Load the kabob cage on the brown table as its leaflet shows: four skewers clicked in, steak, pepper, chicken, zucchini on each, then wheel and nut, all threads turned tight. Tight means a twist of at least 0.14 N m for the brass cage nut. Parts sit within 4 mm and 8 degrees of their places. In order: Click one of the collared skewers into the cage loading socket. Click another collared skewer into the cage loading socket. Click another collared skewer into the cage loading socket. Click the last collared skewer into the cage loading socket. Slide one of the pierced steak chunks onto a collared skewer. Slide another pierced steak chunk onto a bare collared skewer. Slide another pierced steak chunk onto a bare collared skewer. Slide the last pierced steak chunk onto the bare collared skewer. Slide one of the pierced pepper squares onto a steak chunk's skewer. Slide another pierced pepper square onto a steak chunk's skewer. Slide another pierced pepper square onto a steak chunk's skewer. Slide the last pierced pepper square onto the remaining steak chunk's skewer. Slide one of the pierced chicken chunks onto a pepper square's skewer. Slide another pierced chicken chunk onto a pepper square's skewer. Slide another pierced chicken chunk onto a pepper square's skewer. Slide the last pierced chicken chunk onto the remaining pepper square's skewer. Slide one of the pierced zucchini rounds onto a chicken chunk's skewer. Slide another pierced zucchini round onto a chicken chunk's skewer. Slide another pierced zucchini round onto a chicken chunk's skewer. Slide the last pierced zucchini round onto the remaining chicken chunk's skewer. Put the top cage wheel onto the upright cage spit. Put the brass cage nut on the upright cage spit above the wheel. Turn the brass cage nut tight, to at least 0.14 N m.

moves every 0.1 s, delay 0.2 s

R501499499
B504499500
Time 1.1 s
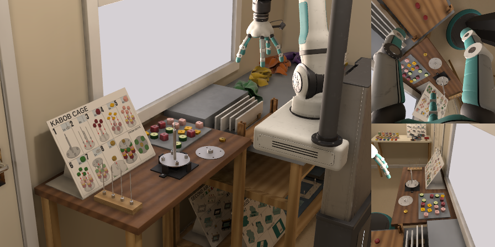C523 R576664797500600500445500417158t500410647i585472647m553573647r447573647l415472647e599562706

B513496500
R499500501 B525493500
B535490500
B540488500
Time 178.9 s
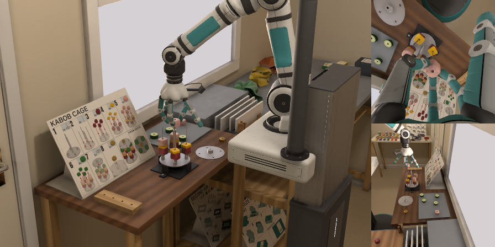C523 R492703731500600500420500440029t500476646i607465634m512517647r486518647l396466636e572582706

R501506501
R500512501500499500500
R500514501
R501513500
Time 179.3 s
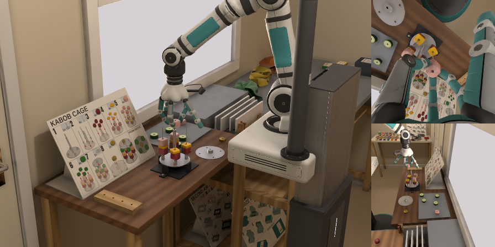C523 R492706731500600500420500440029t500476646i608465634m512517647r486518647l396466636e570582707

R501515500t500503499i499500500m500497499r501499500
R501519501
R501528501i498500501
R502535501i497501502m499498499r501498499
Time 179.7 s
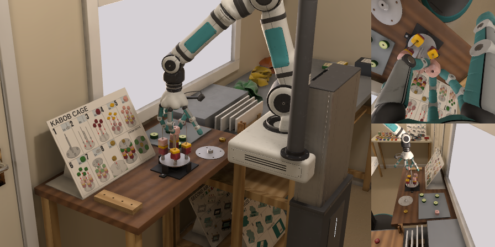C523 R492713731500600500421500439029t500476646i606466635m513517647r486518647l396466636e565583708

R502531500
R502522500
R502511500
hold
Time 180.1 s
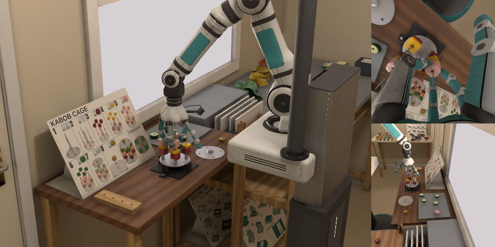C523 R492726731501600500420500439029t500476647i604466636m513517647r487518647l396466636e556587711

hold
hold
R501499501501500500500t500502499m499499499
R501499500502500501500t500501500m500499500r500499500
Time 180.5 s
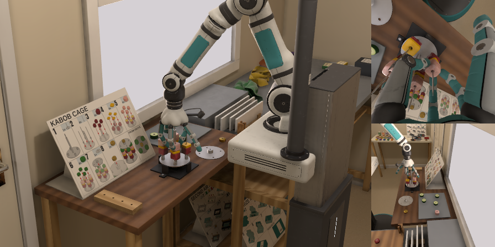C523 R492727731500600500420500439029t500476647i604466636m513517647r487518647l396466636e555587711

R501499500t500499500m501500500r500501500
R501499500501500500500m501501500r499501500
Rt500499500
R501497500t500499500m501501500r499501500
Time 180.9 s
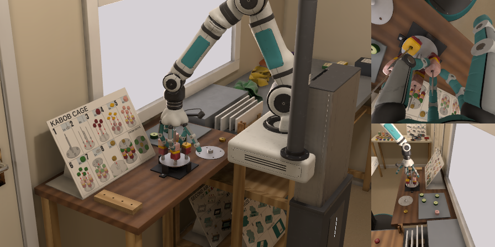C523 R492727731500600502420501439031t500475647i604466636m514517647r487519647l396466636e555587711

R502484501t500497500m502502500r498502500
R502470501t500498500i502499499m502503500r498503500l498499499
R502461500t500499500i506498496m502503500l495499496
R501458501t500501500i507498495l494498495
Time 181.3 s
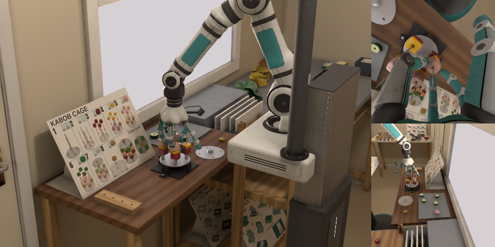C523 R492721731500600502420501439036t500473647i604466636m515519647r485521647l395465636e560585709

R501462508500501500500i505498495l495499495
R503470518500502500500i503499497m500501500l496499496
R503485535499504500500i503499497l497499498
R504499548499505500500
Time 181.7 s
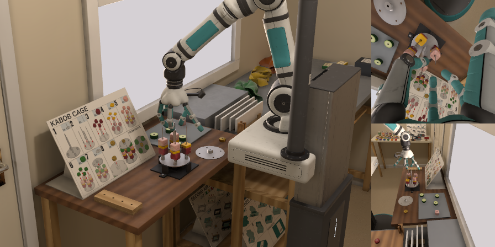C523 R492705734499600502420501441038t500473647i609464632m516521647r484522647l389464631e571582707

R504507555500506499500
R505509555500506500500
R505510554500506500500
R506510554501506500500
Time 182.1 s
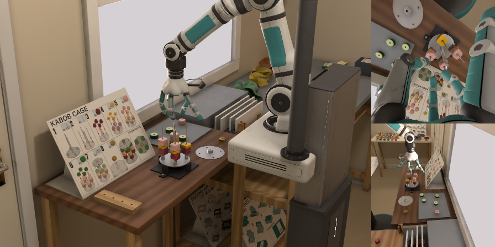C523 R493706757500600501415500448038t500474647i611464631m516522647r484522647l387463629e565584714

R505511554501506500500
R505512554501506500500
R505512554501507500500
R505512553501507500500
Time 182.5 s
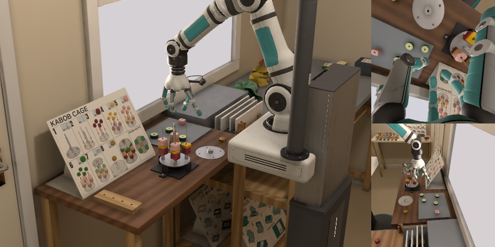C523 R495711780500600500410500456038t500474647i611464631m516522647r484522647l387463629e558589726

R505513553501506501500
R505514553500506501500
R505515552500506500500
R504516552501506500500
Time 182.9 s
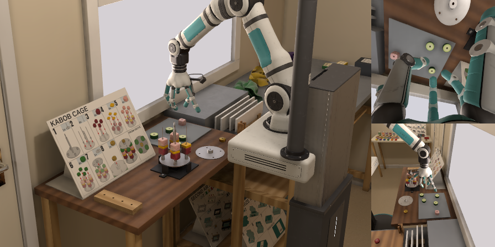C523 R497717804500600500406500465038t500474647i611464631m516522647r484522647l387463629e553597741

R504518551501506500500
R504520550501505500500
R504523548501505500500
R504524542501505500500
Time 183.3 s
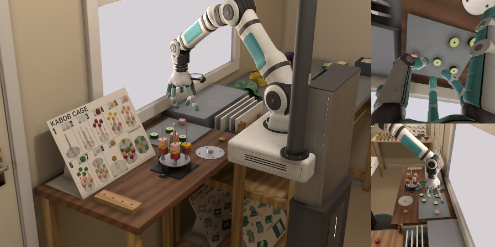C523 R498725827500600500404500473038t500474647i611464631m516522647r484522647l387463629e549610756

R503523529501504501500
R502519516
R500511506
hold
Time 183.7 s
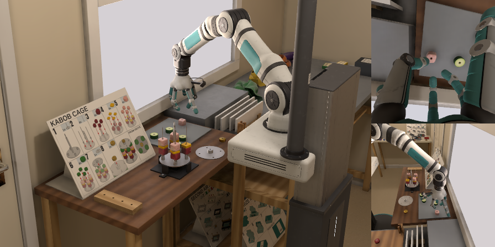C523 R499735841500600500402500478038t500474647i611464631m516522647r484522647l387463629e547623765

hold
hold
R501499499
hold
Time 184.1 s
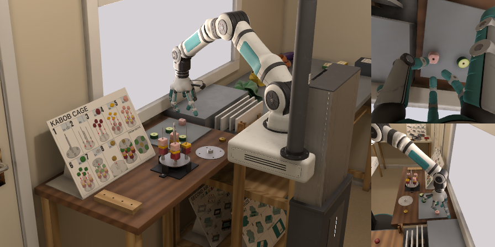C523 R499736841500600500402500478038t500474647i611464631m516522647r484522647l387463629e547624766

hold
R500499498
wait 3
R501509499t500497500m501502500r499502500
R501520499m502503500
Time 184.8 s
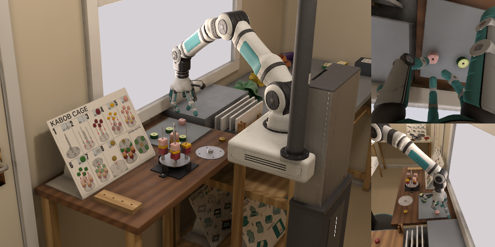C523 R499736841500600500402500478038t500474647i611464631m516522647r484522647l387463629e547623766

R501525499t500497500r499502500
R501524500m501501500
R501521500
R501515499
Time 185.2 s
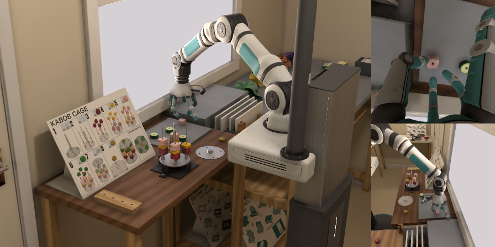C523 R499745841500600500402500478044t500470647i611464630m518524647r483524647l387463629e545629768

R501507499
hold
hold
Rt500502500i501500499m499498500r501498500
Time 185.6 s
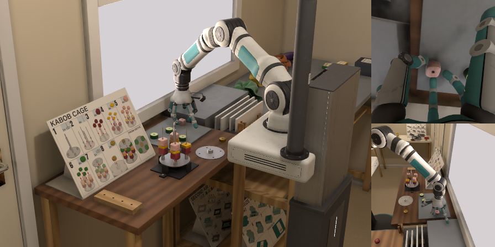C523 R499751841500600500402500478044t500470647i611464630m518524647r483524647l387463629e545631769

Rt500506500m497496500r503495500
Rm497496500
Rt500506500i502499498m496496500r504495500
Rt500506500m496496500r504495500
Rt500506500m497496500r504495500
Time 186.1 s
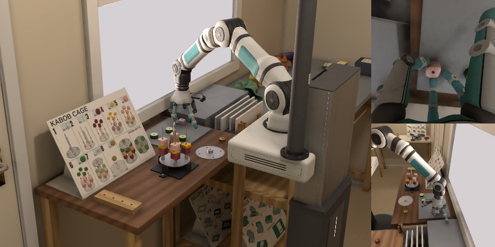C523 R499751841500600500402500478035t500475647i610464632m515521647r485520647l387463629e545631769

Rt500502499m499498499r502497499
Rt500504497i499500500m498497498r502496497l502501502
R501498499i498501502l503501503
R501486499i498501502l504501503
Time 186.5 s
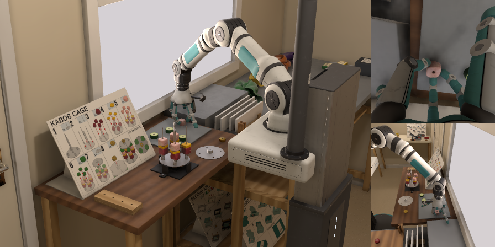C523 R499751841500600500402500478030t500477648i612464630m514519647r487519648l387463629e545631769

R501471498i499500501m498498499
R501460491500501500500l503501502
R501457481l504502503
R501459469500501500500
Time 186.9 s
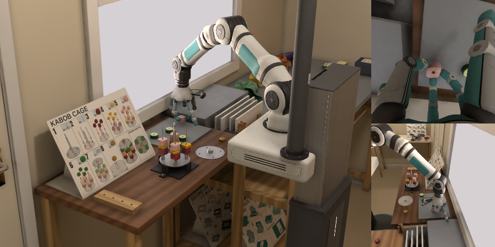C523 R499743840500600500402500479030t500478647i609465633m513519647r487518647l392465633e546624766

R501466459500502500500
R502471453499502500500
R502475451499502499500t500503499m499497498r502499499l501500501
R503478450499502499500
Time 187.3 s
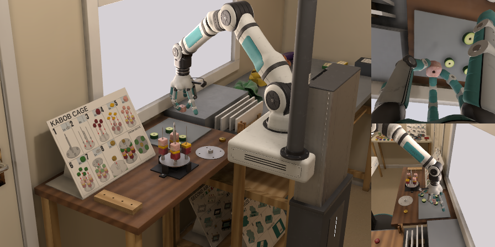C523 R500727826499600501402500481028t500478646i608464633m513519647r487517646l395466636e550607753

R503481449499502500500
R503482449499502500500
R502483449499502500500
R502484448499502500500
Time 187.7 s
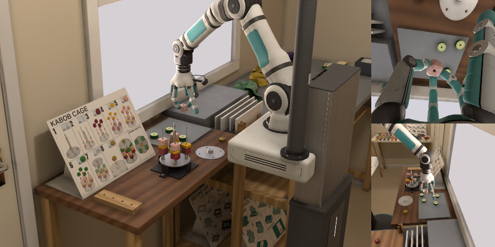C523 R501718804500600501401500484028t500478647i608464633m514519647r488516646l396466636e556595738

R503485447499503500500
R503486448
R502487448499502500500
R502487448499503500500
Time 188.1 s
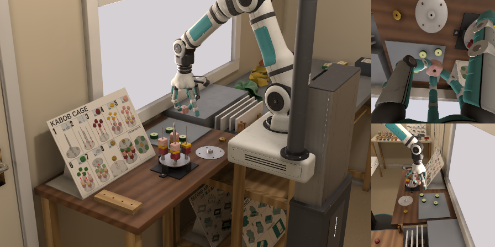C523 R502711781500600501401500488028t500478647i608464633m514519647r488517646l396466636e563587723

R503488448
R503488448499502500500
R503489451499502500500
R502492462499502500500
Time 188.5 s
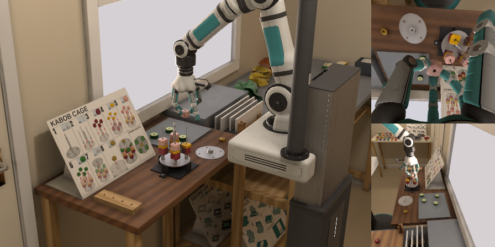C523 R502706758500600501400500491028t500478647i608464633m514519647r488517646l396466637e572582711

R502495474
R501497487
hold
hold
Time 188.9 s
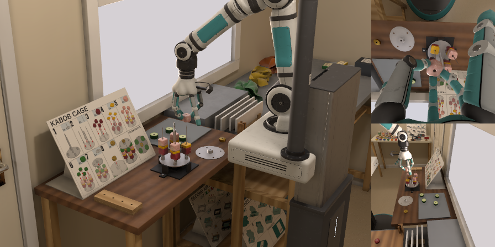C523 R503703743500600501400500493028t500478647i608464633m514519647r488517646l396466637e578581706

hold
hold
hold
hold
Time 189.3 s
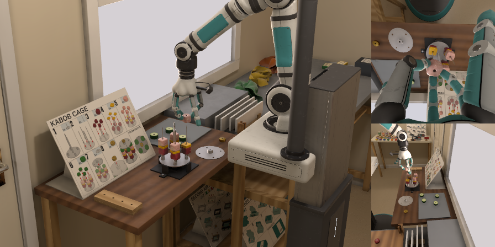C523 R503703742500600500400500493028t500478647i608464633m514519647r488517646l396466637e578581706

R501500501
hold
R501499501
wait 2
R502504503500497500500
R502509504500494500500
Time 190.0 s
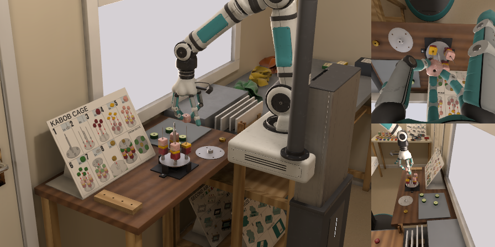C523 R503703743500600500400500493028t500478647i608464633m514519647r488517646l396466637e577581706

R502512503
R501512501
R501515501
R501519500
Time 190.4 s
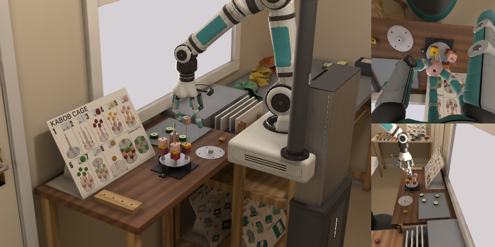C523 R503707744500600500401500488028t500478647i608464633m514519647r488517646l396466637e574582708

R501528500
R501535500
R502533501
R502524501
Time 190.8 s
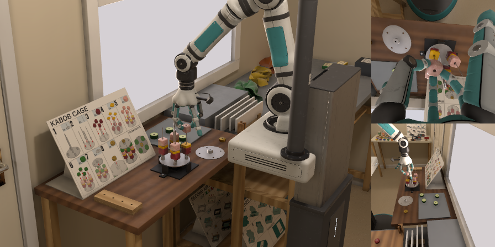C523 R503718744500600500401500488028t500478647i608464633m514519647r488517646l396466637e566584712

R501511500
R501502500
R502499500
hold
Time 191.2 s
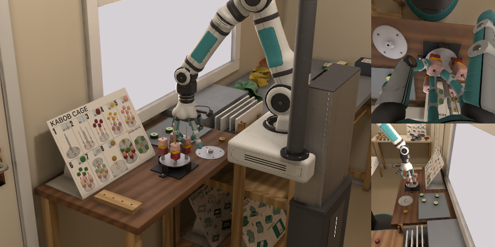C523 R503727744500600500401500488028t500478647i608464633m514519647r488517646l396466637e561585715

Rt500502499r500499500
R501499500500499501500t500501500m500499500
R501499500500499502500t500499500m500501500r500501500
Rm501501500r500501500
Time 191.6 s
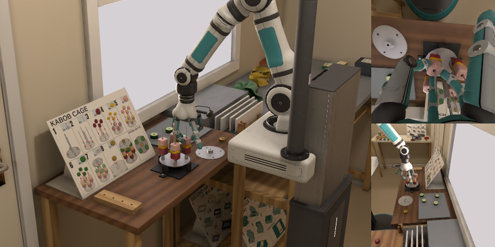C523 R503727744499600500401499487028t500478647i608464633m514519647r488516646l396466637e561585715

R502499501t500499500r499502500
Rt500499500m501501500
R501497500t500497500m502502500r498503500
R501487500l499500500
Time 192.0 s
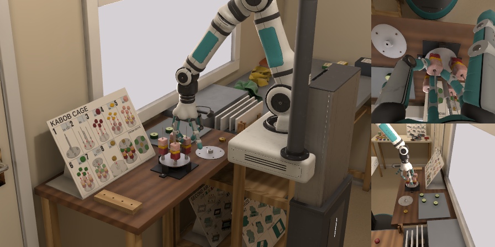C523 R503727744498600500401498487031t500477647i608464633m515521647r488518646l396466637e562585715

R501474500i502499498m501501500r498502501l495499496
R502465500i503499497r498502501l494498495
R502463504i504499497m500499500
R500474521l493497494
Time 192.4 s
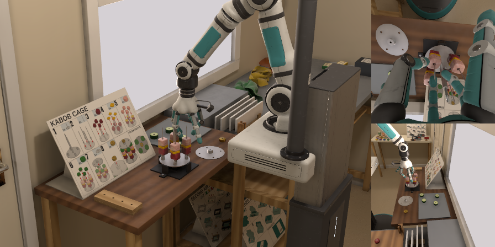C523 R503717744498600500401498487036t500474647i609464633m516522647r486520646l393466635e569583711

R499489539500501499500i503499497
R498500549l496499496
R497505551
R498509550i501500499
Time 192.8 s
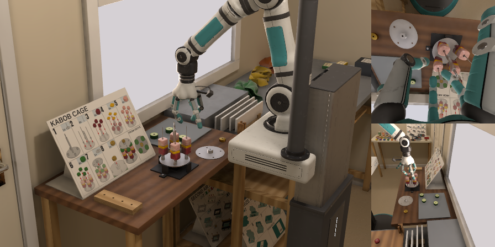C523 R502710758499600500401499488037t500474647i612463630m516521647r485521647l388463630e568583714

R499512548
R499515547501501500500
R499518546
R499523544
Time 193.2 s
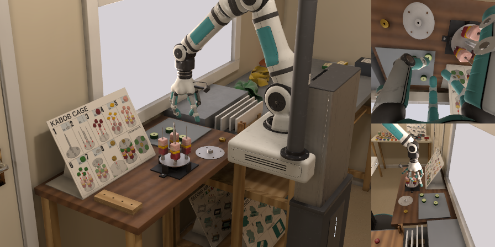C523 R501716779499600499401499488037t500474647i613463629m516521647r485521647l387464629e560589727

R499527540501500499500
R499533532
R499536524
R500531514
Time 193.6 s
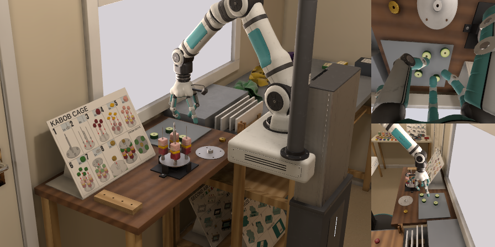C523 R500728797501600499401500488037t500474647i613463629m516521647r485521647l387464629e552598741

R501522505
R501511500
hold
hold
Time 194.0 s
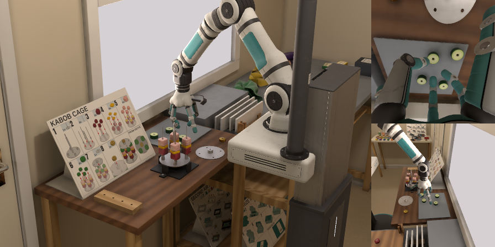C523 R500738801500600500401500489037t500474647i613463629m516521647r485521647l387464629e548604746

hold
hold
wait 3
R501509499t500498500m501502500r498502500
R501520499
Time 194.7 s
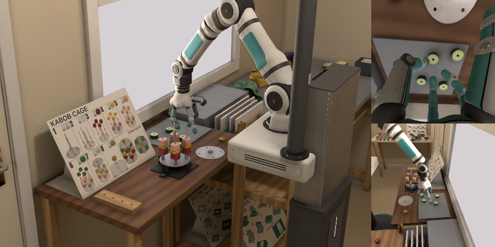C523 R500738801500600500401500489037t500474647i613463629m516521647r485521647l387464629e548604746

R501524500t500498500
R500523500
R501520500
R501516499
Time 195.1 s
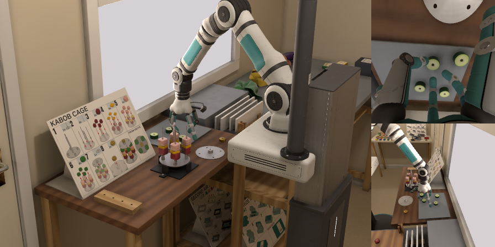C523 R499748801500600500401500489041t500472647i613463629m517523647r483523647l387464629e544609750

R501508499
hold
hold
Rt500503500m499498500r501498500
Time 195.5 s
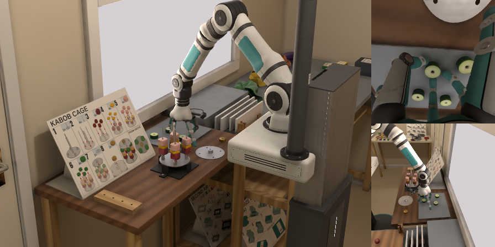C523 R500753800500600500401500489041t500472647i613463629m517523647r483523647l387464629e543611752

R501499500t500506500m497496500r503496500
Rm497496500
Rt500506500m496496500r504496500
Rt500501500m496495500r501499500
Rt500504498i498501502m498497498r502497498l501500501
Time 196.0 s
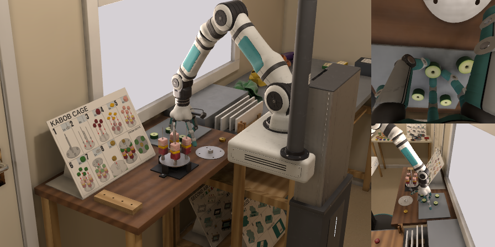C523 R500753801500600500401500489033t500476647i613463629m515520647r485520647l387464629e543611752

R501497500i495502504l504501504
R501486500i495502505m499499498l505501504
R501473499i495501504r502498499l505502505
R502461497i495501504
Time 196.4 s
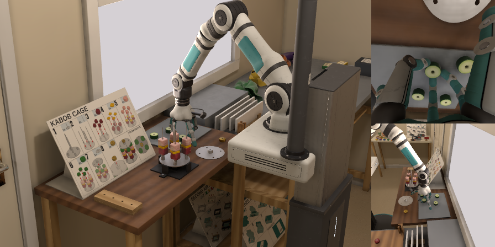C523 R500752801500600500401500489032t500477647i610464632m514519647r485520647l389464631e544610751

R503454494i497501502m498498499l503501503
R505452487i498501502l501500500
R507455479
R509459471499501500500
